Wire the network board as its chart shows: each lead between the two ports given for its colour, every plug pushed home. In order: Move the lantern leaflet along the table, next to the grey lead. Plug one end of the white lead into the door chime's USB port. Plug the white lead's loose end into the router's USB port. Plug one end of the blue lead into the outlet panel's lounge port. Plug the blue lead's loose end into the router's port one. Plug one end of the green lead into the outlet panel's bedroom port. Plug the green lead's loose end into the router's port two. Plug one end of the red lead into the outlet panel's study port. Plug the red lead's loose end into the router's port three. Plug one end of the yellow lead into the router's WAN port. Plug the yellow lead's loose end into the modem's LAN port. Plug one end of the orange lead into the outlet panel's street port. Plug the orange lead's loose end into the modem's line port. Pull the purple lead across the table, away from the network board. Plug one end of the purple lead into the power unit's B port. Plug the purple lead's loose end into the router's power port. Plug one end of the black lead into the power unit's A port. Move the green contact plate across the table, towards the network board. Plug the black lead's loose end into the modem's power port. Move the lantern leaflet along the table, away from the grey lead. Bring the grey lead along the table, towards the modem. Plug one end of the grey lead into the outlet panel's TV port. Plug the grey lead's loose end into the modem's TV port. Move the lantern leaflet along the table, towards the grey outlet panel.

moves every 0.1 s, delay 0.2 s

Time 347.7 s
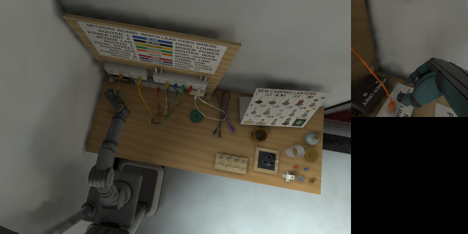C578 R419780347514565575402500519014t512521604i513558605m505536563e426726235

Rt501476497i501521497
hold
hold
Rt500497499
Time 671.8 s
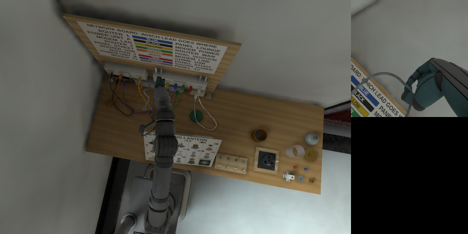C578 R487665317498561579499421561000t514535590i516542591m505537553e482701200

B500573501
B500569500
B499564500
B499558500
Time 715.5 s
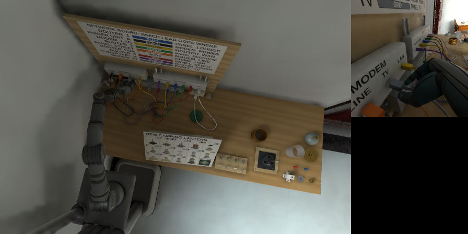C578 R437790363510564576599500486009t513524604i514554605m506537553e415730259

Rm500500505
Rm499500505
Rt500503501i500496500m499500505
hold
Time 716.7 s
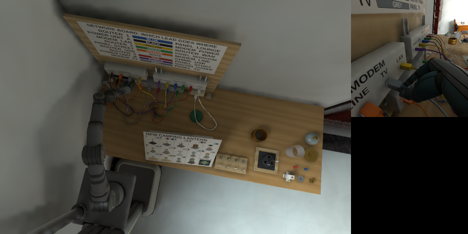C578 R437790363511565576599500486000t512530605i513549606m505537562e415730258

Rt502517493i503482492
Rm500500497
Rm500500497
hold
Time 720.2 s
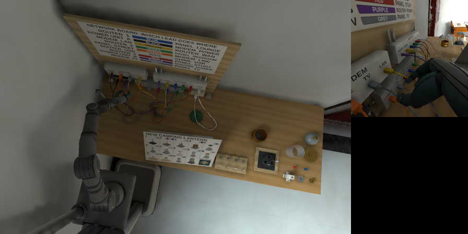C578 R433782345511565576599500486015t513520604i513559605m505537562e414715245

hold
hold
hold
Rt500497501i500504501m500500503
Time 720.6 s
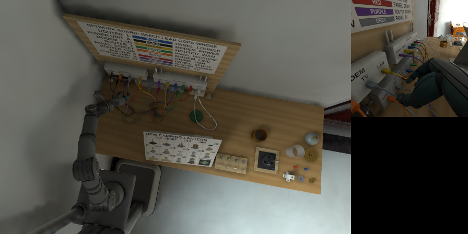C578 R432781344511565575599500485015t513520604i513558605m505537562e414714244

Rt499488502i500514502m499504519
Rt500477501i503523501m498524537
Rt500474498i503522499m497544537
Rt500480497i505517497m499544523
Rm500532507
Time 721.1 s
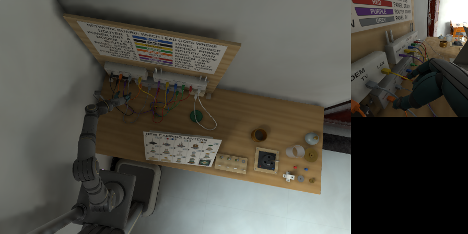C578 R432781344511565575599500485045t512504606i514577607m504547592e414714244

Rm501516500
hold
hold
R518494497500495494500t500502501i500497501m500497500
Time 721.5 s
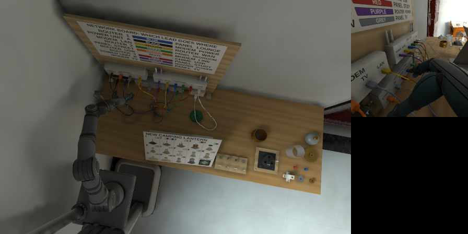C578 R432781344511565575599500485081t512490603i518588605m503587606e414714244

R535488493501490488500t500508501i500491501m500491500
R547485488500485484500t500511501i500488500m500488500
R547487484498484484500t500512501i500490500m500488500
R541492479496483485500i500490499m500488500
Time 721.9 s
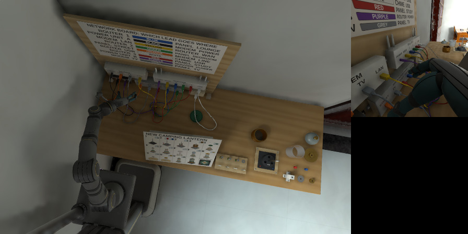C578 R439779343512564576599492492077t512493604i518582606m504583605e415713242

R536497475493483485500t500506499i500488500m500488500
R529503473491482487500t500504498i500490500m500490500
R525507474489482489500t500507499i500495500m500495500
R522508482488482492500i500499500m500499500
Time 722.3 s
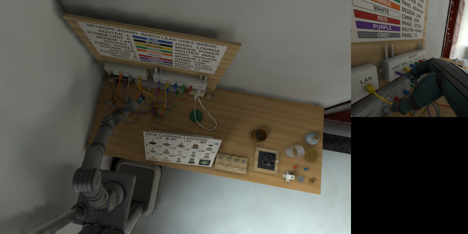C578 R452776336508566575596474512051t512505605i518568605m504568605e418708234

R521505493487481494500i500496500m500498500
R521500506486481496500i500499500
R523495516486481497500m500499500
R525492519486481497500t501509499i500496499m500497499
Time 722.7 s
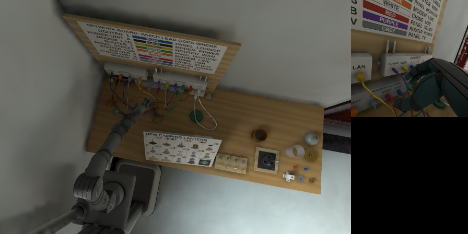C578 R459779330500575566588469536041t512511604i518563605m504564605e421706228

R527489517486480496500t500502500i500501500m499500500
R529488511486481495500t500504500i500499500m500499500
R531487506486481495500t500500501i500502501m500501501
R533487499486482495500i500501500m500501500
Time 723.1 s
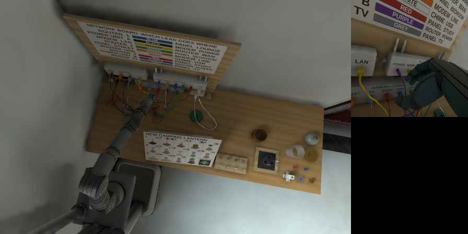C578 R467777335490585551576473559035t513515604i518562605m503563605e425707231

R535487494486482495500m500501500
R537487488486482494500
R537487483485482494500
R538487477485482494500
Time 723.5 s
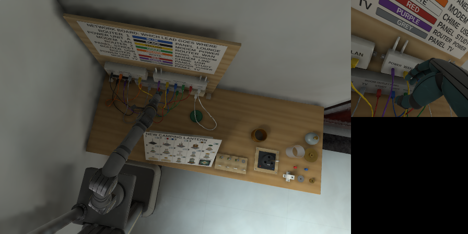C578 R477773334487593534560481577035t513515605i518563605m503564605e433710232

R539487472484483494500
R540487465484483494500
R540486460483484495500
R539485454483485496500
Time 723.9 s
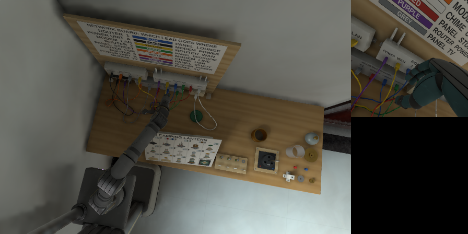C578 R490769326488598514542492590036t513515605i518563605m503564605e441713232

R538485450482485496500
R535485446482486497500
R533485443482487498500
R529488441483489500500
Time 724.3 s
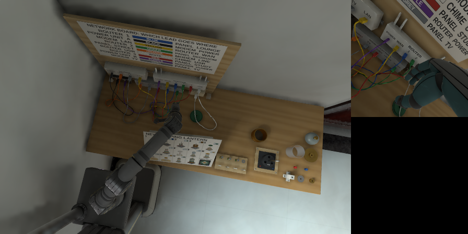C578 R503764310493600493525508596036t513515605i518563605m503564605e447716232

R526494442484490500500
R517510451488493501500
R509523465492496500500
R502523480
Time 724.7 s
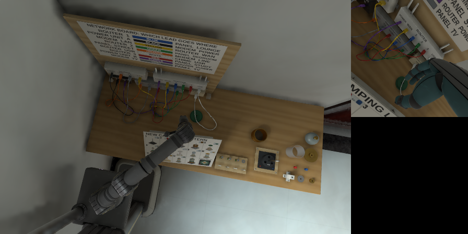C578 R512761292496597476514524596036t513515605i518563605m503564605e452719230

R500514492
hold
hold
hold
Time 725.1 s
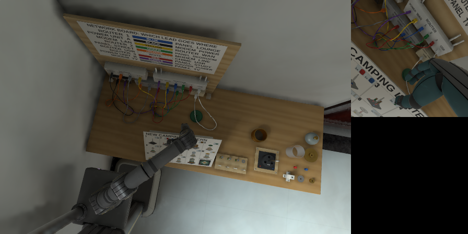C578 R514767283497595469511531595036t513515605i518563605m503564605e452717227

hold
hold
hold
R499500501
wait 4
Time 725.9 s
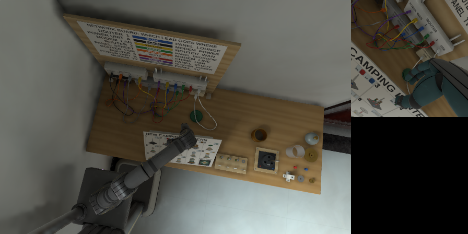C578 R514767283497595469511531594036t513515605i518563605m503564605e452717227

R499510496
R499521493
R499529490
R499529491
R499525492
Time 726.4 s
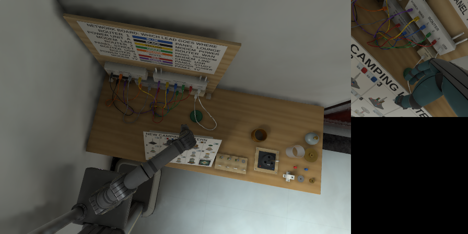C578 R514771282497595469511531594036t513515605i518563605m503564605e452716226

R499519494
R499512496
hold
hold
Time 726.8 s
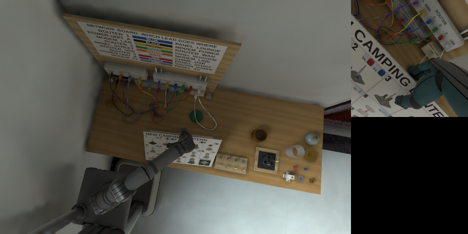C578 R513779279497595469511531594036t513515605i518563605m503564605e451715225

hold
Rt500504499i500498500m500497500
Rt500506499i500495500m500495500
Rm500495500
Rt500504500i500495500m500495500
Ri500495500m500495500
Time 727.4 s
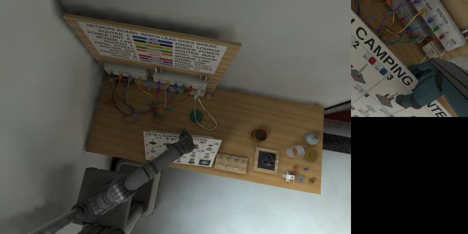C578 R513780279497595469511531594030t513518604i518561605m503561605e451715225

Rt500503500m500495500
Rt500503500i500495500m500495500
Rt500504500i500495500m500495500
Ri500495500m500495500
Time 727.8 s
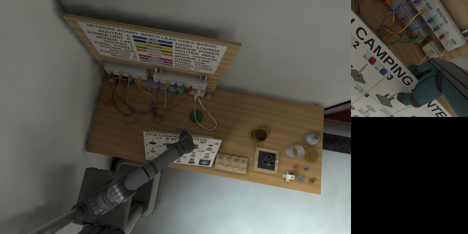C578 R513780279497595469511531594020t513522604i518555605m503555605e451715225

Rt500503500i500495500m500495500
Rt500504500i500495500m500495500
Ri500495500m500495500
Rt500504500i500495500m500495500
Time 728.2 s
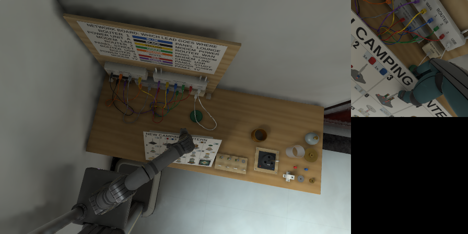C578 R513780279497595469511531594011t513526604i518550605m503549605e451715225

Rt500504500i500495500m500496500
Rt499504501m500499500
Rt500501500i500498499m500499499
Rt501514495i499489496m501494497
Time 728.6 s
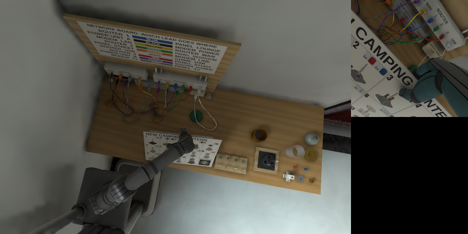C578 R513780279497595469511531594002t513530604i518544606m503544606e451715225

Rt504527485i498481490m501489494
Rt506537476i497476485m501487492
Rt505535477
Rt505535478i497475485m500486492
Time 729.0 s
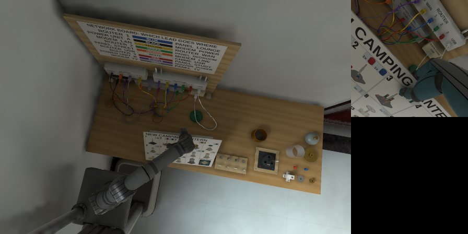C578 R513780279497595469511531594000t513532604i518542605m504542605e451715225

Rt505534479
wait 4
R500499500
R500497496501500500500
R499495491502500500500
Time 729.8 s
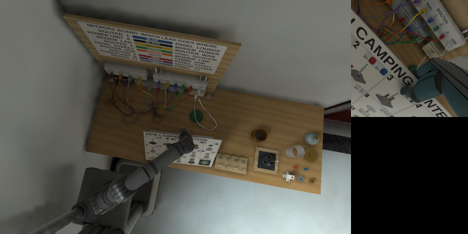C578 R513780279497595469511531594000t513533604i518542605m503542605e451715225

R499493486504500500500
R498492484504500500500
R498491482505500500500
R498490481505500499500
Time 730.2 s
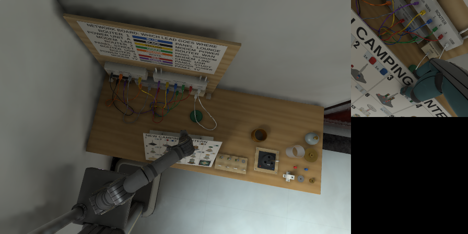C578 R513779276497596472511528595000t513533604i518542605m503542605e450714223

R498490480505500499500
R498491480505500500500
R498491480505500500500
R498490481505500500500
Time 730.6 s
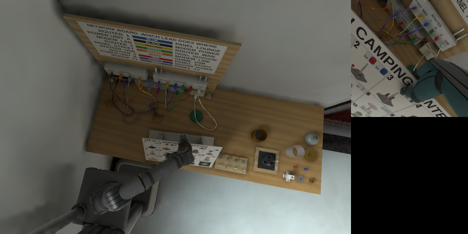C578 R512776270498597477511523597000t513533604i518542605m503542605e447710218

R497485487
R495480494
R483479501
R468483505
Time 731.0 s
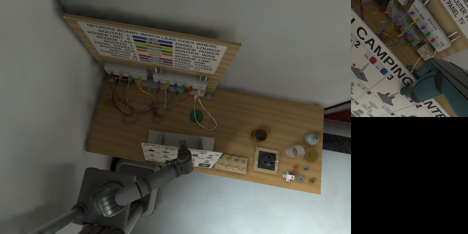C578 R512772264498598483511517598000t513533604i518542605m503542605e443708214

R455490507
R449495508
R447498509
R446499509
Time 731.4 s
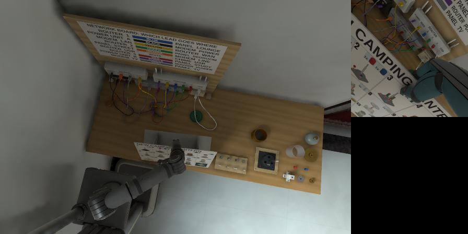C578 R503768265498598483511517598000t513533604i518542605m503542605e436704212

R446499509
R447499508
R447499508500501501500
R447499508
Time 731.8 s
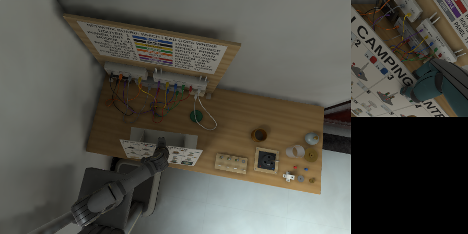C578 R483768268498598483511517598000t513533604i518542605m503542605e422701208

R447499508
R447499509
R450499508
R454499508e472505488
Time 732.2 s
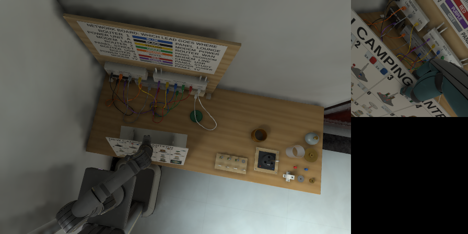C578 R466767271498599483512517598000t513533604i518542605m503542605e410701203

R464499506499500500500
R475499504
R486499503
hold
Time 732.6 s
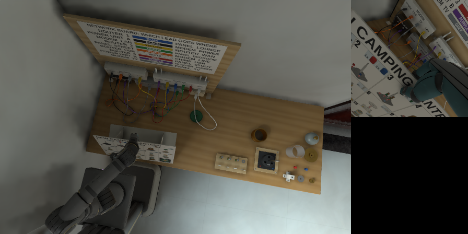C578 R451767273498598483512517598000t513533604i518542605m503542605e401702199

hold
Rt506534479
hold
hold
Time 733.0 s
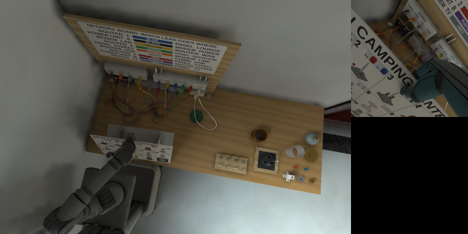C578 R448767274498598482512518598000t513533604i518542605m503542605e399703198

hold
R501504502
R501509504
R501514506
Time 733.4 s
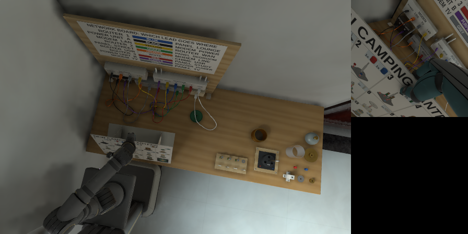C578 R448767274498598482512518598000t513533604i518542605m503542605e399703198

R501516508
R502516511498500500500
R502515514496500501500
R503512518494500501500
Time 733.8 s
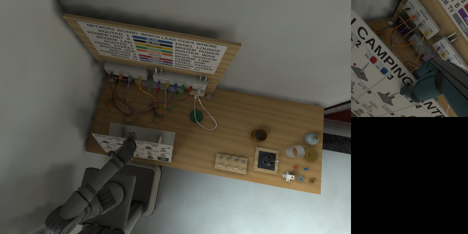C578 R449772276498598482512518598000t513533604i518542605m503542605e401702199

R503510521493500501500
R503509521493500501500
R503509520493500501500
R503509517494500501500
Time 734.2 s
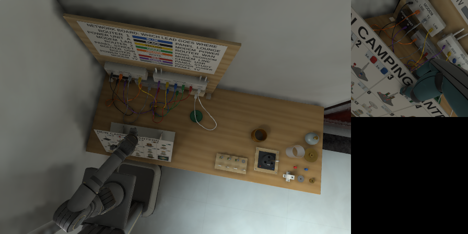C578 R449776281497597476512525596000t513533604i518542605m503542605e408701204

R502508515495500500500
R502507513495500500500
R501505511496500500500
R501503507
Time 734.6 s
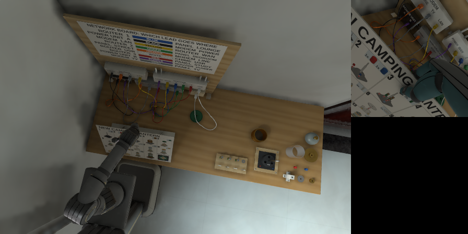C578 R450779287496595469512532594000t513533604i518542605m503542605e417701210

hold
hold
hold
hold
hold
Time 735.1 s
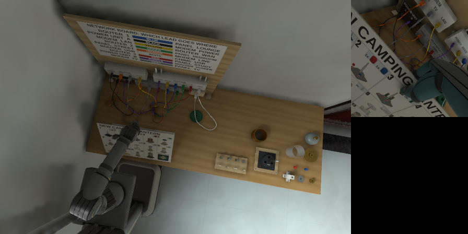C578 R450780289496594466511534593000t513533604i518542605m503542605e421701213

hold
R501500500
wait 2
Rt503519492i498487494m501493496
Rt499500500i500499500m500499500
Rt500499500i500501500m500501500
R500501500t500499500i498501500m500502500
Rt500499499i499502499m500502499
Rt500499500i500506501m500503500
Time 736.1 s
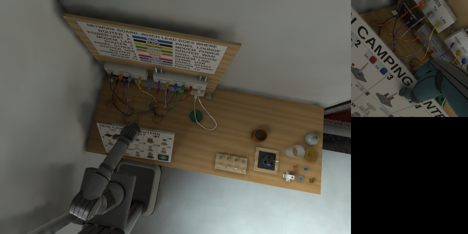C578 R450780289496594466511534593000t513530604i519543606m504543606e421701213

Rt500493499i500513499m499510500
Rt499486499i500521497m500515500
Rt499485500i500519498m500516500
Rt500491501i500512500m500511500
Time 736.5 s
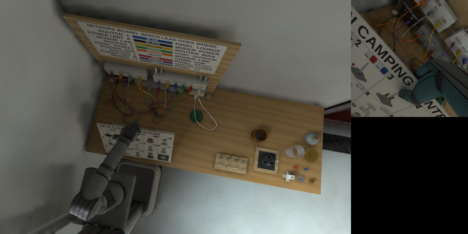C578 R450781289496594466511534593011t513526604i518549606m503550605e421701213

Rt500497501i500504501
hold
Ri500499500
hold
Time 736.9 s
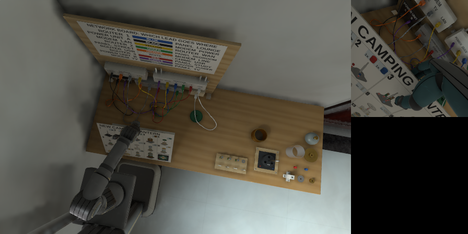C578 R450780289496594466511534593037t513515605i518564605m503563605e421701213

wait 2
R501493502
R501481507
R502466512
R503453518
R503455517
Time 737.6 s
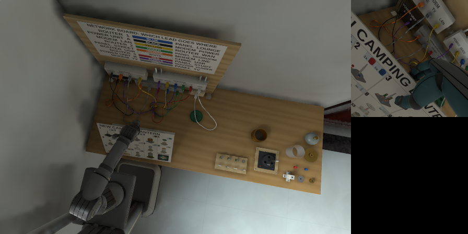C578 R450777290496594466512534593036t513515605i518564605m503563605e421701213

R502470511
R501487505
hold
hold
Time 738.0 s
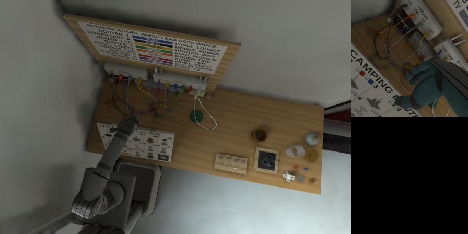C578 R451764294496594466511534593036t513515605i518564605m503563605e422702214

hold
R499500492504493501500t500506500i500496500m500495500
R497499484508487502500
R496499477512481503500i500496500m500495500
R495499475512479503500t500505500i500496500m500495500
